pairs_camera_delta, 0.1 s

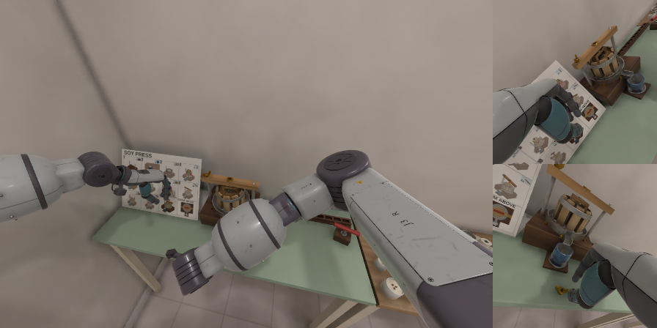R -86 348 675, 3 72 70, 52 -60 60, 7, tips 21 39 153, 23 77 155, 8 54 93. L -350 137 716, 0 78 62, -57 51 -64, 14, tips 22 -41 153, 34 -75 155, 9 -76 154. Base. Head 6 38. Camera 746, 0 -79 -62

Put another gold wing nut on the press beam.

R: position x=+0 y=+3 z=+2 grip=-1 thumb thumb_x=+0 thumb_y=+0 thumb_z=+0 index index_x=+0 index_y=-1 index_z=-1 middle middle_x=+0 middle_y=+0 middle_z=+0 | L: position x=+0 y=+0 z=+0 grip=+1 thumb thumb_x=+0 thumb_y=+0 thumb_z=+0 index index_x=+0 index_y=+0 index_z=+0 middle middle_x=+0 middle_y=+0 middle_z=+0 | base forward=+0 left=+0 turn_left=+0.0
